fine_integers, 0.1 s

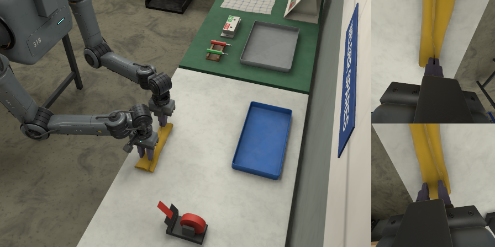R 438 -84 891, 1 0 -100, 100 -1 1, 24. L 433 93 891, 0 0 -100, -100 0 0, 2. Base. Camera 877 -824 1976, -24 64 -73, 94 35 -1
43792,-8389,89053,22247,22124,71,2383,43300,9320,89118,22166,-22247,-57,158,0,0,0

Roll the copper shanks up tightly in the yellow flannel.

43591,-8787,89769,22098,21974,296,2383,43294,9317,89109,22167,-22252,-66,0,-1,4,0
